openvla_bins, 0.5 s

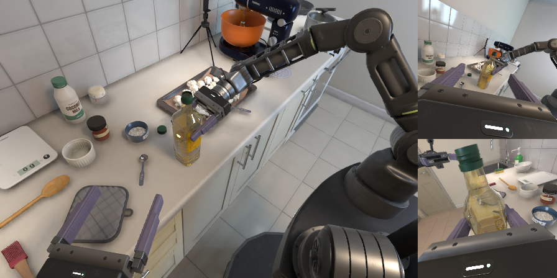R -72 -30 699, -69 69 -22, -70 -56 44, 74. L -149 106 416, 17 -68 72, 99 10 -14, 110. Camera 653, 7 -67 -74

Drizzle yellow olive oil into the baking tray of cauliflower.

127 128 129 129 128 128 152 128 128 128 128 128 128 255
